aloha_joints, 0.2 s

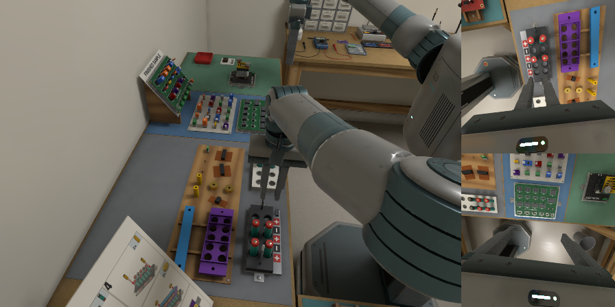R joints 114 59 -90 116 -70 103 -120, 493 -322 268, 0 0 -100, 0 -100 0, 128. L joints 114 44 -114 122 -80 76 -13, 507 218 122, 0 1 -100, 100 7 0, 24. Torso joints 653. Base. Camera 538 695 669, 11 -74 -67, -98 -17 3
[1.987, 0.775, -1.997, 2.133, -1.392, 1.319, -0.227, 0.19, 1.984, 1.025, -1.565, 2.030, -1.216, 1.792, -2.096, 1.00, 0.653, 0.000, 0.000, 0.000]

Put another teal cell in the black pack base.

[1.962, 0.610, -1.965, 2.073, -1.369, 1.287, -0.128, 0.19, 1.983, 1.026, -1.565, 2.032, -1.216, 1.791, -2.095, 1.00, 0.654, 0.000, 0.000, 0.000]
